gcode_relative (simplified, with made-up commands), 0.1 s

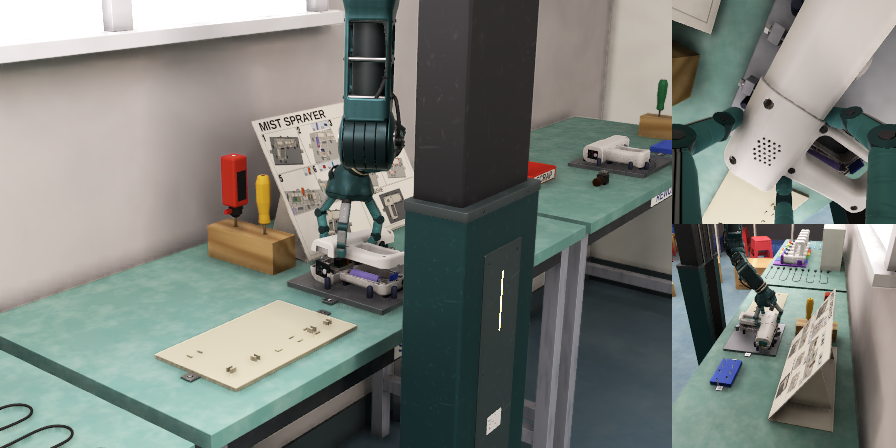R 258 -162 82, 1 10 -99, -100 0 -1, 89, tips 0 -53 152, 45 26 152, -47 27 153. Base. Camera -803 1207 674, 59 -75 -30, -78 -62 0

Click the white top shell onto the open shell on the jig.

G91 G1 X0.5 Y0.8 Z-0.4 A0.0 B0.0 C0.0 S74.9
